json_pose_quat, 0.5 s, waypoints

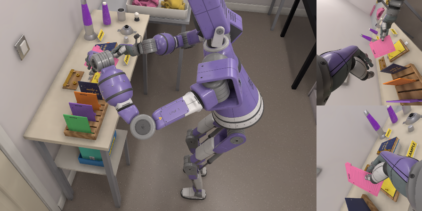R 574 -138 1045, 76 58 -28, 51 -81 -31, 0, tips 16 39 124, 21 54 126, 4 52 124, -13 48 122. L 587 87 1150, 50 -1 -87, -23 96 -14, 13, tips 15 -33 124, 24 -61 125, 6 -61 126, -10 -40 66. Base. Camera 162 955 2012, 9 -64 -77, -99 -15 2
{"right": {"position": [0.574, -0.138, 1.045], "rotation": [0.282, -0.790, -0.131, -0.528], "gripper": 0.000, "thumb": [0.016, 0.039, 0.124], "index": [0.021, 0.054, 0.126], "middle": [0.004, 0.052, 0.124], "ring": [-0.013, 0.048, 0.122]}, "left": {"position": [0.587, 0.087, 1.150], "rotation": [0.253, -0.130, 0.958, -0.041], "gripper": 0.013, "thumb": [0.015, -0.033, 0.124], "index": [0.024, -0.061, 0.125], "middle": [0.006, -0.061, 0.126], "ring": [-0.010, -0.040, 0.066]}, "base": [0.000, 0.000, 0.000]}

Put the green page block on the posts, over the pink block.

{"right": {"position": [0.583, -0.175, 1.006], "rotation": [0.415, -0.804, -0.038, -0.423], "thumb": [0.019, 0.071, 0.107], "index": [0.019, 0.031, 0.115], "middle": [0.004, 0.045, 0.121], "ring": [-0.011, 0.044, 0.119]}, "left": {"position": [0.576, 0.213, 1.088], "rotation": [0.372, -0.008, 0.926, -0.057], "gripper": 0.014, "thumb": [0.015, -0.032, 0.124], "index": [0.025, -0.060, 0.125], "middle": [0.005, -0.060, 0.125], "ring": [-0.010, -0.041, 0.065]}, "base": [-0.001, 0.000, 0.000]}
